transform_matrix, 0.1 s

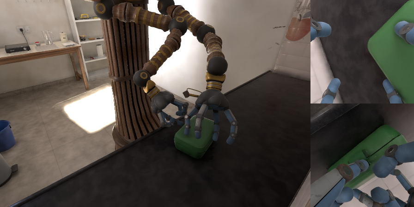R 729 -223 58, 68 28 -68, 62 26 74, 12, tips 0 3 177, 34 0 132, 0 34 132, -34 0 132. L 898 -252 113, 36 -53 -77, -93 -27 -25, 149, tips 0 86 179, 83 0 179, 0 -83 179, -83 -4 180. Camera 1171 -711 560, -68 52 -51, 62 79 -2
right matrix: -0.384 0.623 0.682 0.729 0.923 0.261 0.282 -0.223 -0.002 0.738 -0.675 0.058; gripper: 0.012; thumb: 0.000 0.003 0.177; index: 0.034 0.000 0.132; middle: 0.000 0.034 0.132; ring: -0.034 0.000 0.132
left matrix: 0.072 -0.930 0.360 0.898 -0.805 -0.268 -0.530 -0.252 0.589 -0.251 -0.768 0.113; gripper: 0.149; thumb: 0.000 0.086 0.179; index: 0.083 0.000 0.179; middle: 0.000 -0.083 0.179; ring: -0.083 -0.004 0.180

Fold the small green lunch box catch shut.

right matrix: -0.383 0.619 0.686 0.714 0.924 0.259 0.282 -0.227 -0.003 0.741 -0.671 0.058; gripper: 0.010; thumb: 0.000 0.004 0.176
left matrix: 0.082 -0.919 0.386 0.908 -0.807 -0.288 -0.515 -0.250 0.584 -0.269 -0.766 0.123; gripper: 0.151; thumb: 0.000 0.085 0.179; index: 0.084 0.000 0.179; middle: 0.000 -0.084 0.179; ring: -0.085 0.000 0.179
